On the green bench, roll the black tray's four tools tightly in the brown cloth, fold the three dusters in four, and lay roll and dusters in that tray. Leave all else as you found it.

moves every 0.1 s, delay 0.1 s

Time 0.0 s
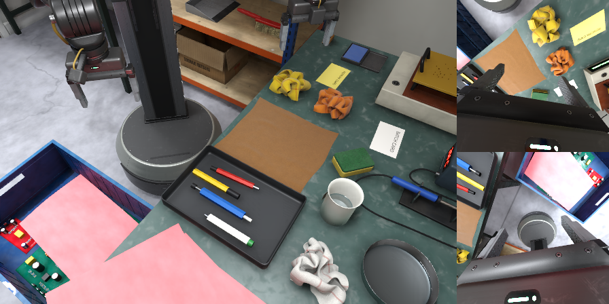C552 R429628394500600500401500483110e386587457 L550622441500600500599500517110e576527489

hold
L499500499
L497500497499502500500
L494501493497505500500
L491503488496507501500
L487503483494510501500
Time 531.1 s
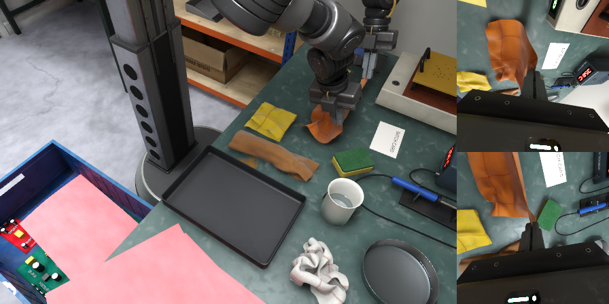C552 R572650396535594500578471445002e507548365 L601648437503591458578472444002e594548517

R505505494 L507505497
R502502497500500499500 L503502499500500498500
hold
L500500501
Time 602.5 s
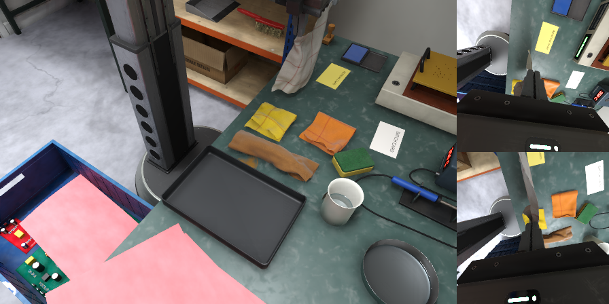C552 R543608434512598517582501442002e516526366 L574610478502600503582500442002e602522524

L499495502
hold
L500500500501501500500
R499500501
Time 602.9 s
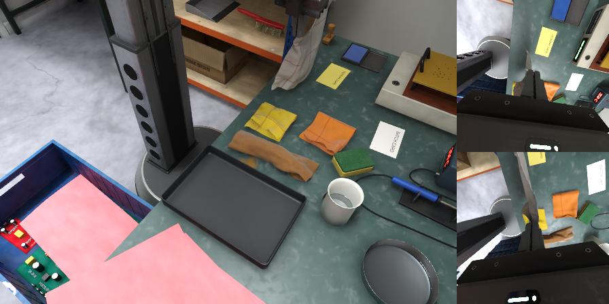C552 R543609434512598517582500442002e516527367 L574609478504600506582500442002e603520521

hold
hold
hold
hold
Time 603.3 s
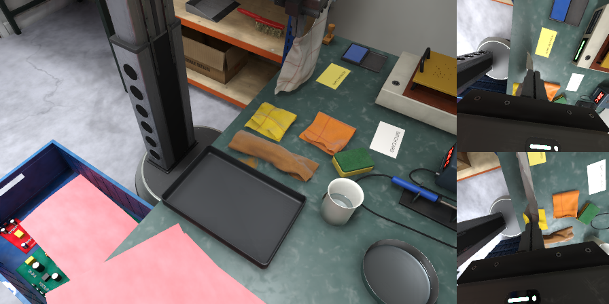C552 R542609435512598517582500442002e516527367 L574609478504600506581501442002e603520520

hold
hold
hold
hold
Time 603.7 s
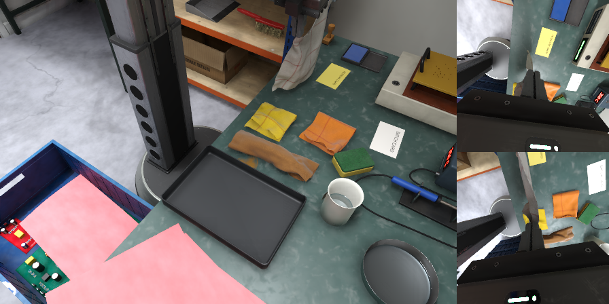C552 R542609435512598517582500442002e516527367 L574609478504600506581501442002e603520520

hold
hold
hold
hold
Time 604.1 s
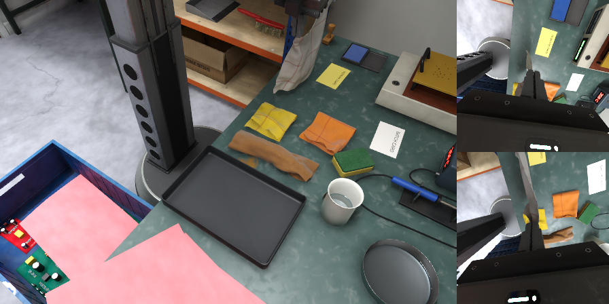C552 R542609435512598517582500442002e516527367 L574609478504600506581501442002e603520520

hold
hold
hold
hold
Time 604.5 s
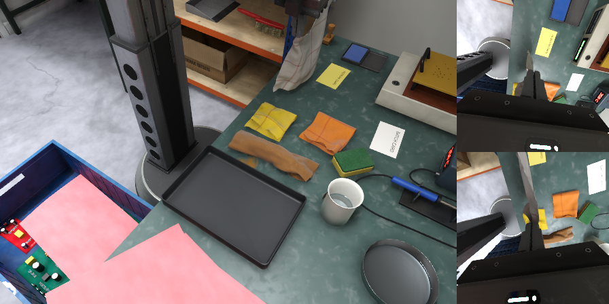C552 R542609435512598517582500442002e516527367 L574609478504600506581501442002e603520520

hold
hold
hold
hold
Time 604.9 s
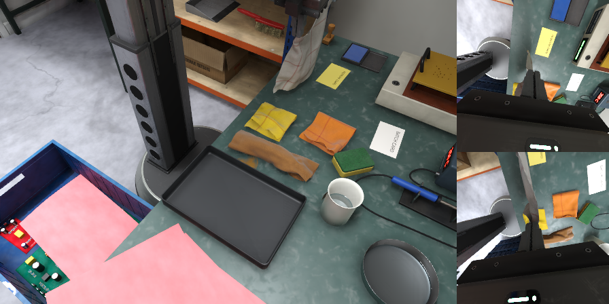C552 R542609435512598517582500442002e516527367 L574609478504600506581501442002e603520520

hold
hold
hold
hold
hold
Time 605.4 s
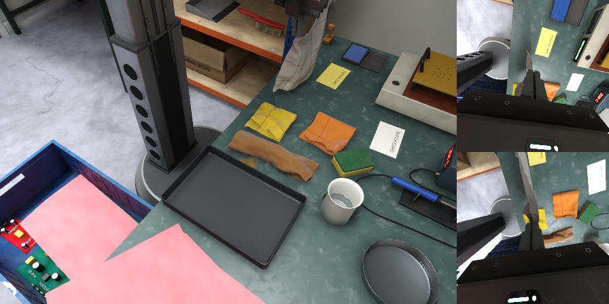C552 R542609435512598517582500442002e516527367 L574609478504600506581501442002e603520520

hold
hold
R500500501500499500500 L499500501
R496500504500496499500 L496500505e501494501
R492501508500494498500 L493501510e501491501
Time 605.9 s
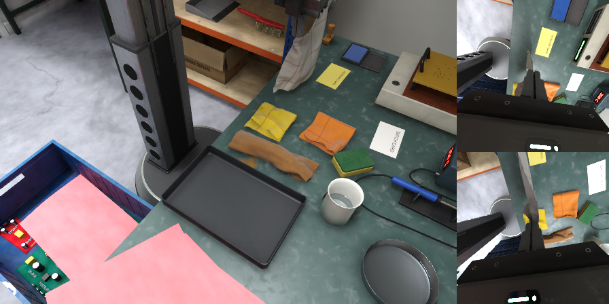C552 R542609435512598518582500443002e516527367 L573609479504600506581501442002e603519520

R490502510499492498500 L491501512e501491501
R489502511499492498500 L490502513e501492501
R489502511500492498500 L491502512e501490499
R489503511500491498500 L490503512e501491498
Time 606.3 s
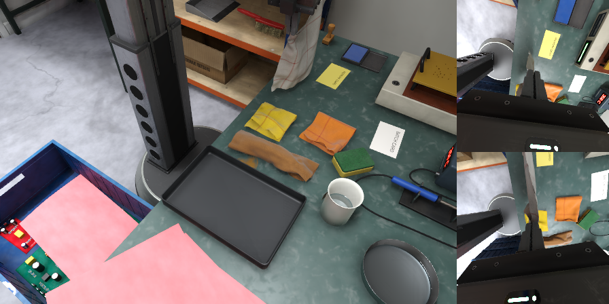C552 R538610439513598518588497453002e517528370 L570610484504600506581500442002e603516521

R489504510500491498500 L490503511e501497501
R489504510500492498500 L490504512e499505504
R488505511500492498500 L489505513e500507506
R487505513499491498500 L488505514e499507504
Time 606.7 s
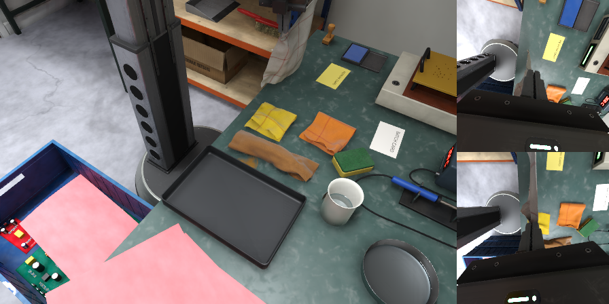C552 R534612443513597519593495463002e518529372 L566611488504600506581500442002e603515521

R487505513499491498500 L488505514
R486506512499491498500 L487506514
R486507512499492498500 L487507514
R487508511499492499500 L488508512
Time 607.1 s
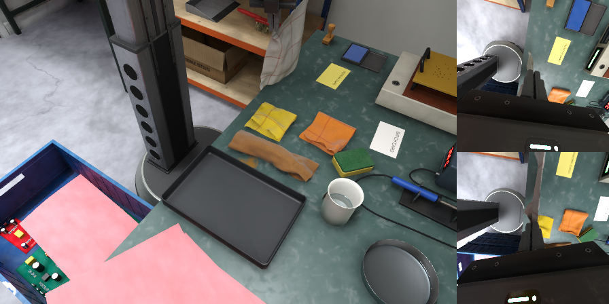C552 R528614450514597520597491478002e519533377 L560614495504600506581500442002e602520523

R489508509498491499500 L490508511
R491509508498492498500 L492509509
R493510506499493498500 L493510507
R494511505500495499500 L494511505
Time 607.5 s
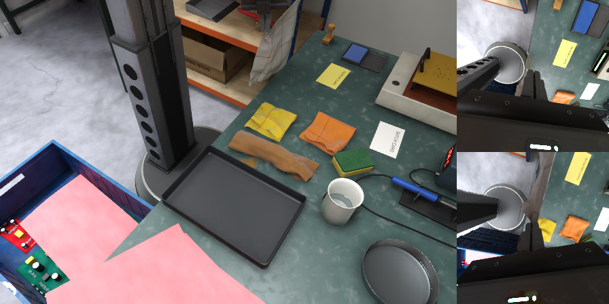C552 R524618454514597520599488489002e520536381 L556618500504600506581501442002e601526525

R495512503499495499500 L495512504
R496513503499495499500 L496513504
R496514503499496499500 L497513503
R497513503500496499500 L497513503
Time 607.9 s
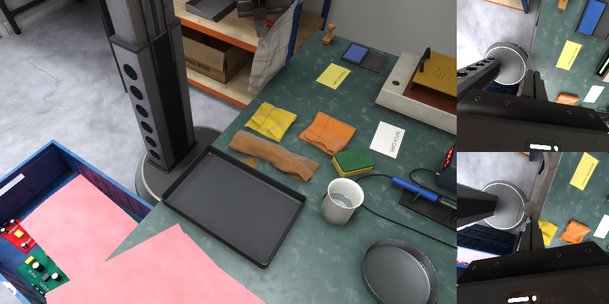C552 R522623455514597520599487496002e519539383 L555623501504600506581501442002e600530526

R497512502500495499500 L498512502
R499511500499496499500 L499510501
R501509498499497499500 L501509498499500499500
R505507496499499499500 L505508496
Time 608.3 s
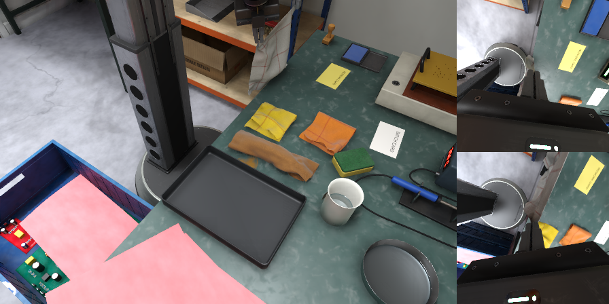C552 R521628456514597520599485503002e517544384 L554628502504600506581501442002e599534528

R509506494499500499500e500499497 L509506494499500499500
R512506491499500499500e500497495 L512505492499500499500
R515505489499500498500 L515505490499500498500
R516505489499500498500 L517505488499500498500
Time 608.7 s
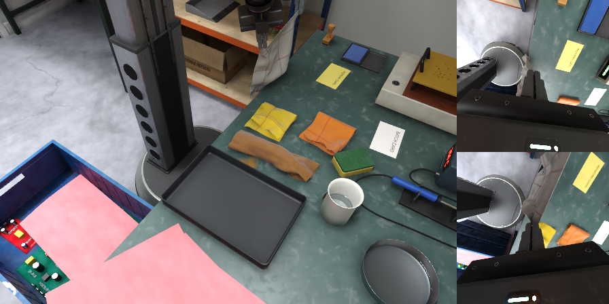C552 R525631453515597518599484504002e517544381 L558631499505600505581498442002e598535530

R516505488 L516505488499500498500
R516505488499500499500 L516505489
R516506489499500498500 L515505489498500498500
R516506490499500498500 L516506489
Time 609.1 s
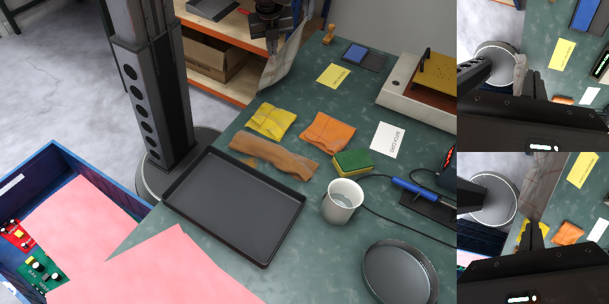C552 R532634448517597517598482504002e516543378 L565634494508600503581495442002e598535530

R515506489498500498500 L515506490498500498500
R515506489498500498500 L515506489
R514506490499500498500 L515505489499500498500
R513505491499500498500 L514504490499500497500
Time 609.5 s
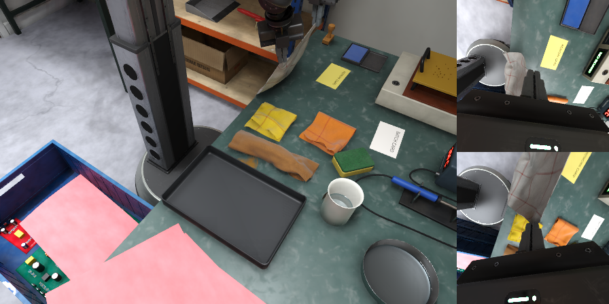C552 R538636444520597515598479504002e515544377 L571636490510600501581493442002e598535530

R512503491499500498500e501496498 L512503492
R511503492499500498500 L510503493499500498500
R510502493 L510503493
R509502494499500499500 L509503494499500499500
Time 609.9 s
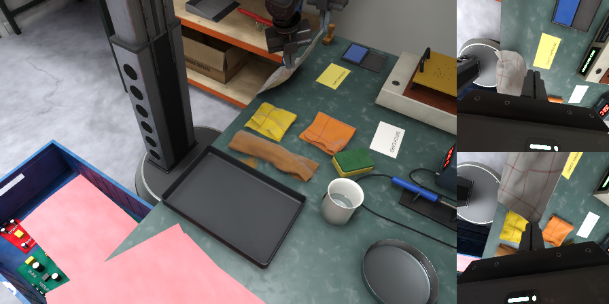C552 R544638440522597513597477505002e515543376 L577638486513599500581489442002e598536528

R508502494 L508502494499501499500
R507502495499500499500 L507501495499500499500
R507501495499500498500 L507501495499500499500
R505501496 L505501496499500499500
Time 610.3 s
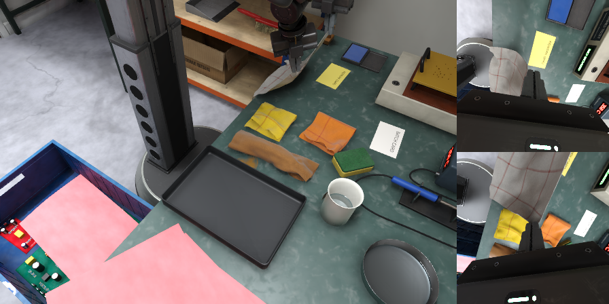C552 R547639437524596512597476505002e515543376 L580639483514599499581488443002e598536528

R503500497 L503500498
R501500499
hold
hold
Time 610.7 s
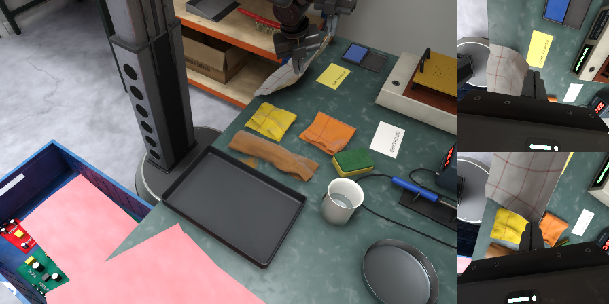C552 R549639436525596512597475505002e515543376 L581639482515599498581487443002e598536528

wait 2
R502500498 L501500499500500499500
R505500495499499499500
R508500493 L502501498499500499500
R509500492499499499500 L503501498
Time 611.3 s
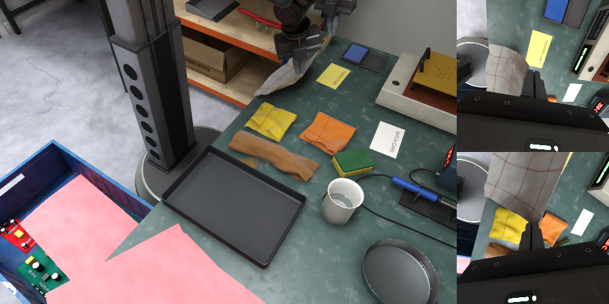C552 R550639435525596512596474506002e515542375 L582639482516599498581486443002e598536528

R509500492499499498500 L503500498499500499500
R509501492499498498500 L503500498499500498500
R508501493499499499500 L502501498
R506501494499499499500 L502501499
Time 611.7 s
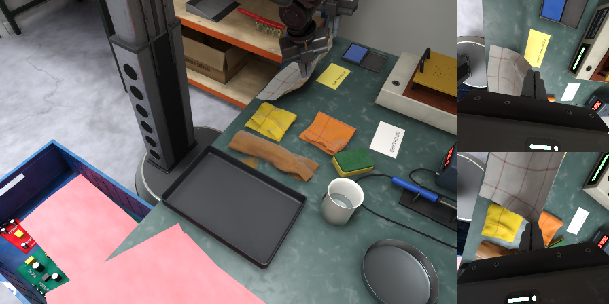C552 R554640432527596511596472508002e515541374 L583639481517598496580483443002e598536528

R503500497
R501500499499500500500 L500499500
hold
hold
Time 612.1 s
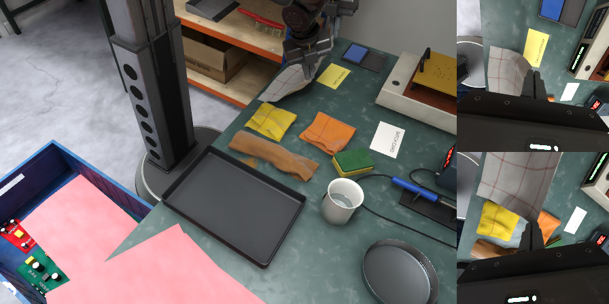C552 R555640431528596510595472509002e515541374 L583640481518598496580483443002e598536528

hold
R499500499 L500500500
hold
R500505498499499500500 L502506500499500499500
R500513498499498499500 L504514498
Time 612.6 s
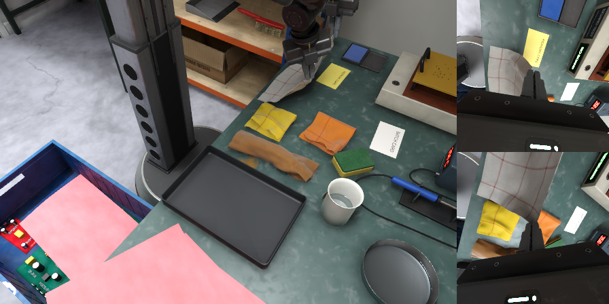C552 R555640431527596510595472509002e515541374 L583640481518598496580483443002e598536528

R500517498499498499500e498508504 L506519498
R500517497498498499500e499507506 L506519497499500499500
R500516498e498508505 L505517497
R500515498499500499500e497510504 L504515498
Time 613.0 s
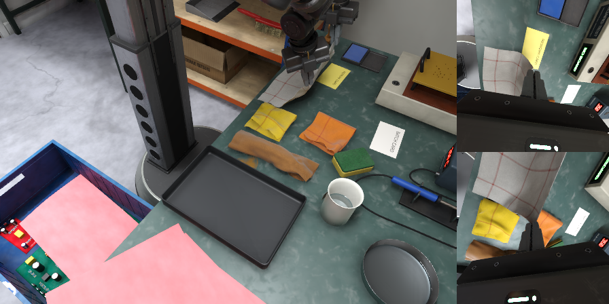C552 R556647430528595509595471513002e514545377 L586647479519598495580482443002e596541528

R499514499499500499500e497509504 L504515498500500499500
R499513499499500499500 L505514498500500498500
R499512499499500499500 L504513498
R499510500e495511502 L504512498499500499500
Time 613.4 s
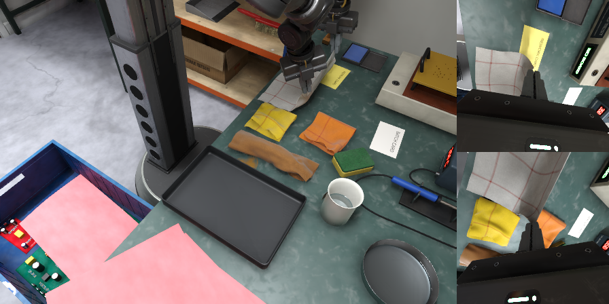C552 R556653430530595509594470513002e513549378 L587654478520598494580481443002e595545526

R498507500 L503508499
hold
hold
L501500501
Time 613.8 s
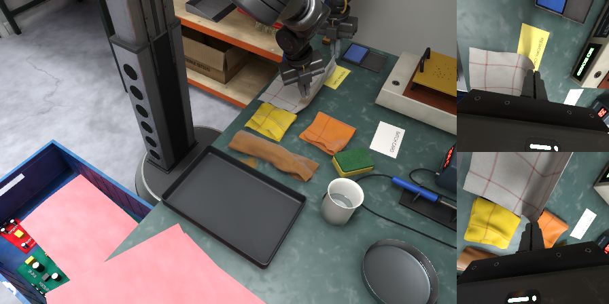C552 R555655430530595509594469513002e512552378 L588657477520598493580480443002e594546526

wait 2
R500500499496489499500e499502500
R500500499492477498500e499501500
R499500499489466497500e501499501
R499500500487459496500e502498501
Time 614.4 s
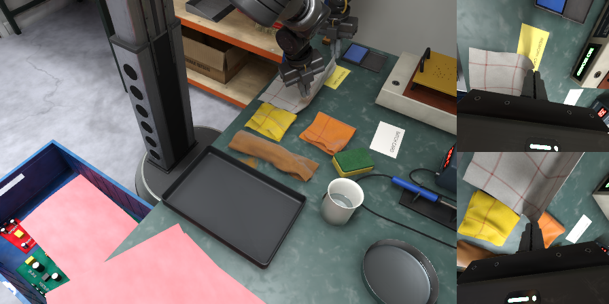C552 R555655430530595508588469536002e512552379 L588657477520598493580480443002e594546526

R500500500485454495500e502498501
R500500500485452495500e501499501
R500500500484451496500e499501500
R500500500484451496500e498503500
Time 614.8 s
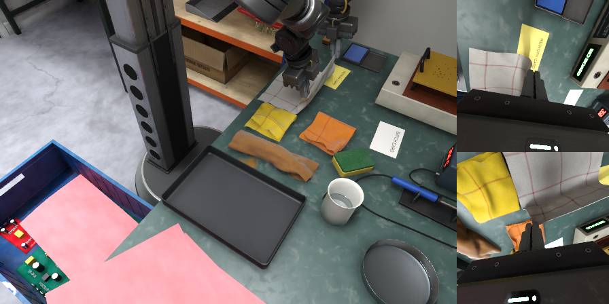C552 R555655430530595508550477584002e512551379 L588657478520598494580480443002e594546526

R500499500485451495500e499502499
R500499500485452495500e500500499
R500500500487458496500e500500500
R500500500489465497500e500500501
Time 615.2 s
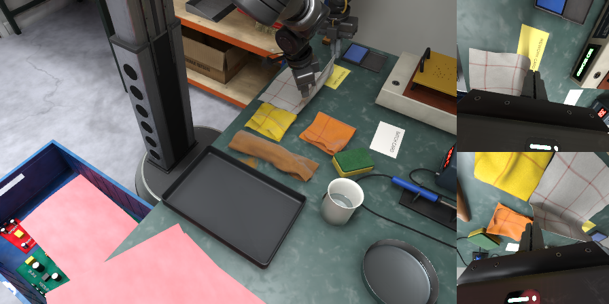C552 R555655430530595508480498598002e512552378 L588657478520598494580480443002e594546526

R500500500494480498500
R499500500498493499500
hold
hold
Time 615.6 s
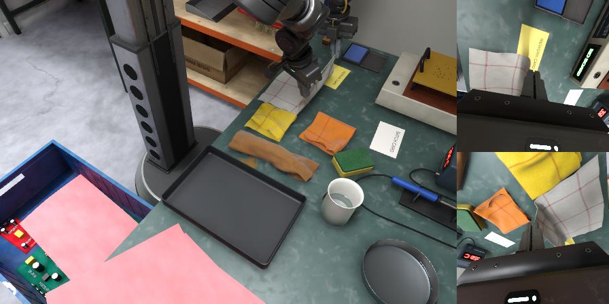C552 R555655430530595508450509586002e512551379 L588657478520598494580480443002e594546526

hold
R494500505498496499500 L494500504500500499500
R487501509496492498500e497507501 L489501507499500498500
R484501511495491498500e494512500 L487502509498500498500e497502507
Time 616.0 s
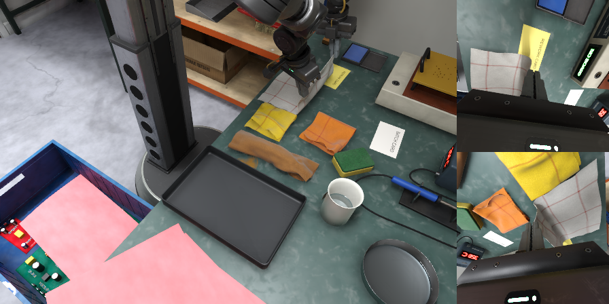C552 R554655431531595508446511584002e512551379 L587657479521598494580479443002e594547526

R485502510496492498500 L487503509498500498500
R487504509496492497500 L489504507499501498500
R488507508496492497500e496509504 L489507507499501498500
R489508508496493498500e492514503 L491509507498500498500
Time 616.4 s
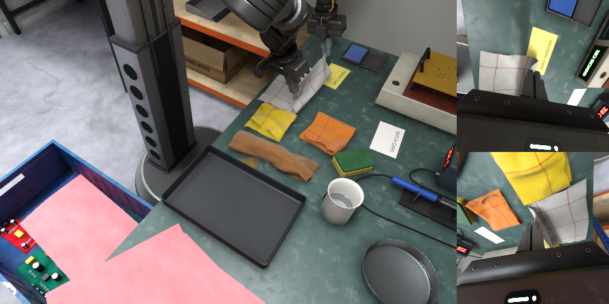C552 R548657435534594506437518575002e510555380 L582658482524597491579475443002e593548530

R489510507496493498500e493513505 L491510507498500498500
R490511506496493498500e493513505 L490511507499500498500
R491511506496493497500e491514504 L490511506499500498500
R490511506496494498500e492513505 L491511505498500498500
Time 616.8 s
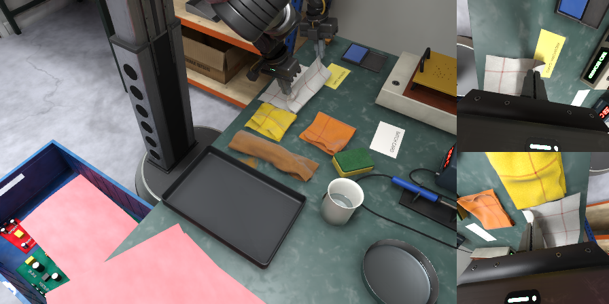C552 R543662439537593503429525566002e506562382 L577664486527596489578472444002e590553532

R490511507497494498500e492512505 L492510505498500497500
R491511507497495498500e490514505 L491510506e491511508
R491510507496495498500e488515504 L491509506499500498500e489512512
R490510507496495497500e488515504 L491510507498500498500
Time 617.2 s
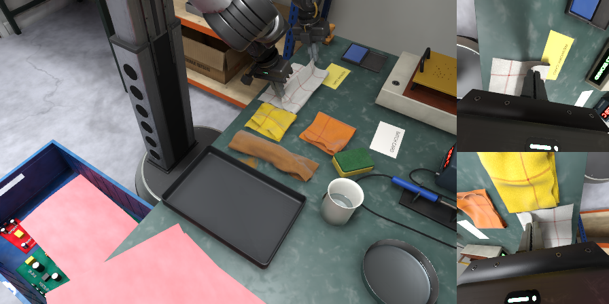C552 R540666441539592502426530560002e503566384 L574667488529595488577469445002e588556534

R489511507497495497500e491512505 L491510506498500498500
R489511507498497498500e490512506 L490509506498500498500e491510507
R489510508499499498500e488514506 L490509506498500498500e488512510
R487510508499500498500e489512507 L489509508499500498500e489511509
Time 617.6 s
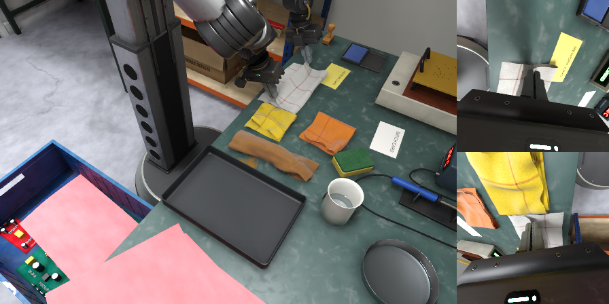C552 R534671445542591500424535554002e497574387 L570672491532593485576465446002e583562539

R487509508498500498500e493509508 L489507507499500498500e489511507
R489507507e494508508 L490506506498500498500e490510507
R491506506499500499500e493508505 L493505505498500498500e491508507
R492506505499500498500e492507504 L494504504499500498500e492507506
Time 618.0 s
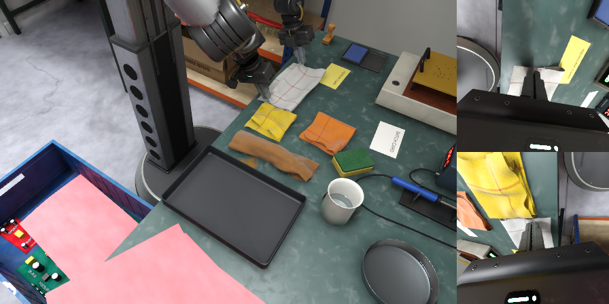C552 R530674448544590498424538553002e495577390 L566675494534592484576462446002e580565541

R492505505e493507504 L494503504e492507506
R493504504499500499500e495505504 L495502503499500498500e493506505
R495503503499500499500 L496501503e494505505
R497501502 L497501502
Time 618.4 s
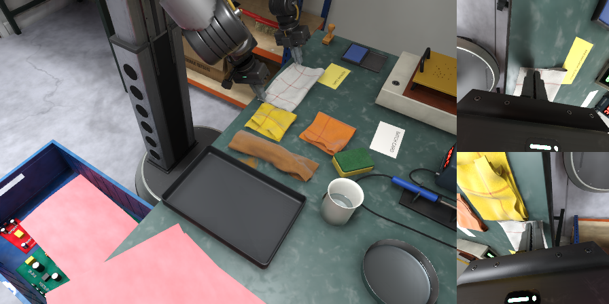C552 R527676450546589497425540553002e492580392 L563676495537591483575460447002e576568545

hold
hold
hold
hold
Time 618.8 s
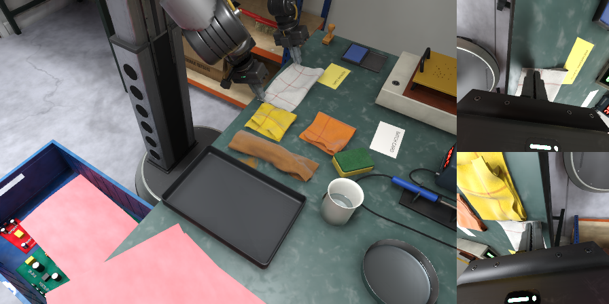C552 R527676450546589497425540553002e492580392 L563676496537591483575460447002e575569545

R499501500 L498500501502500501500
R499501501 L497500502505499502500
R499500502501500501500 L496501503506499503500
R499500501501500501510 L497501503506499503510
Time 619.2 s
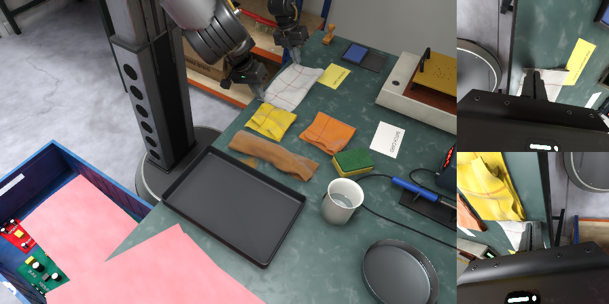C552 R526676451545589497425540553002e492580392 L562676496535593488576465446002e575569545

R500500500501500501507 L499499502504499502507
R502499499500500500512 L501498500501499501511
R503499498 L502499499500500500500
R503498498500500500507 L503499498500500500510
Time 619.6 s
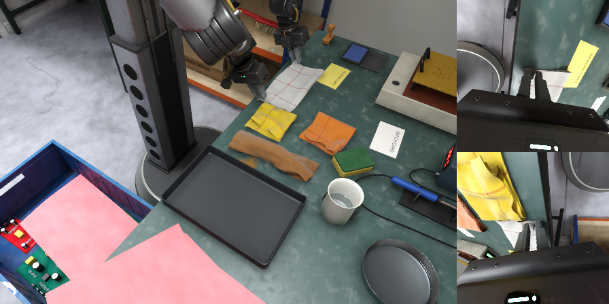C552 R527676450545589498425539553014e492580392 L562676497533594491577467445010e575568545

R503498498 L503499497
R503499498 L503499498
L501499499
R499499500
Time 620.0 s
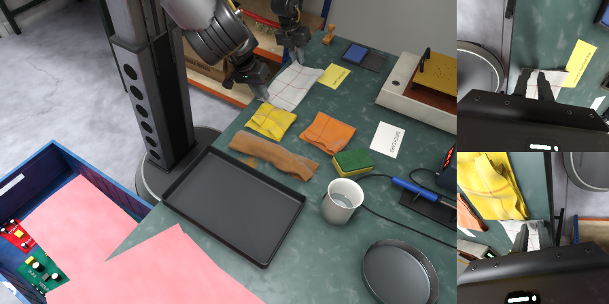C552 R528676449545589498425539553020e492579391 L563676496533594491577468445020e576568545

R496496502 L496495501503500502500
R493493503 L493490502506500505500
R492491503 L493488501507499506500
R493490501 L495488501508499505500
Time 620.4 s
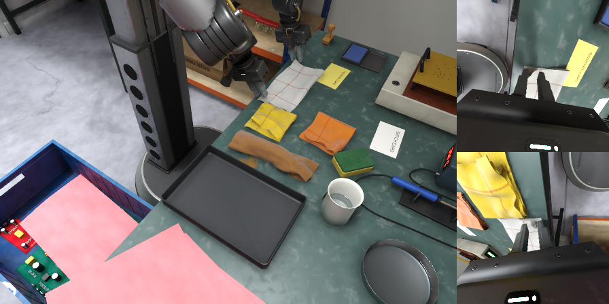C552 R526674451545589498425539553020e492579390 L562673496529596496579474444020e575568546

R495489499 L496489500508499505500
R496488498500500501503 L497489501508500505503
R496486495501500502500 L499489500507505505500
R496484491502501504505 L500490498505511505507
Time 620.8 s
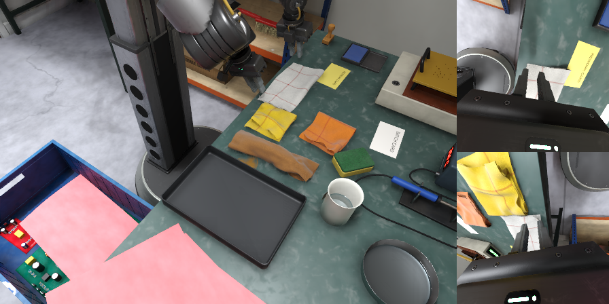C552 R524669450544590498424538553023e491579387 L560668497522597507580486441020e574570544

R498482486502502505500 L502491495504514505500
R498481482502502506503 L504490494504514505503
R498480480502501505500 L506490493504513505500
R499480477502502505500 L507491493504513505503
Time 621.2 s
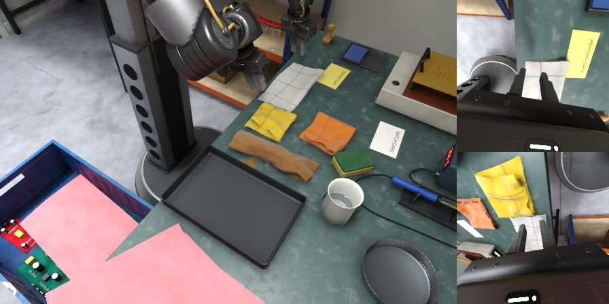C552 R522659443536593501423530556028e485580376 L562663494516598509565496424030e578568539

R499482476501502505500e484503485 L507493493504514505500
R498483476501502506506 L506494493504514505503
R498486476501502506500 L506496494503514505500
R498488476500501505504 L506497495503514505503
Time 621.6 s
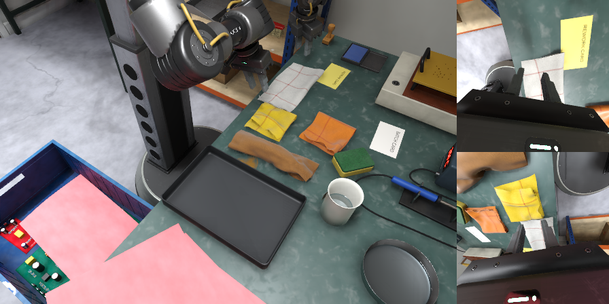C552 R522653434530595502423523559034e480580371 L564661491511599511551504414036e581566535

R498489475500501505500 L505499496502516505500
R498489474500502505504e507484483 L505500496500517504503
R499490472500502505500e514475478 L504501497499518504500
R499491471500501506504e517470475 L505501497499518504503
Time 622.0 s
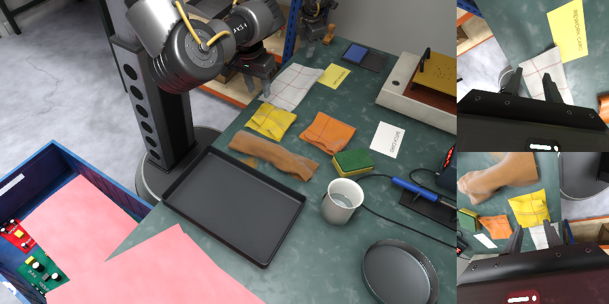C552 R521647421522597502423517561042e482573362 L566661490507599511524509403042e583563533

R498491469500501506500e515468474 L505501497499518503500
R498492468500501505504e507472475 L505501497499518503503
R498493466500502505500e500475476 L504502498499519504500
R498494469501504505506e500476478 L504502498499519504503
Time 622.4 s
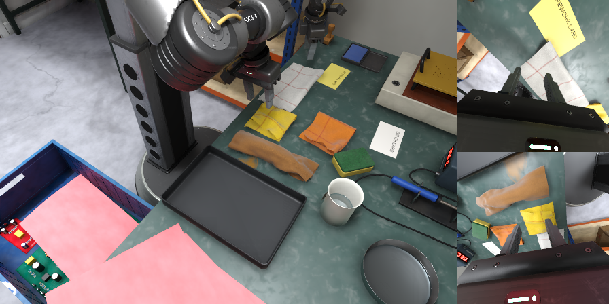C552 R520644409516599502423511562050e485563354 L568661489505600508500508400048e584562534

R498497480503518504500e499486487 L504502498498518504500
R499499493504534502507 L503502499499518504503
R500500500505544501500e498503501 L503502500499518504500
R500500501506548501505e500500500 L502503500498518503500
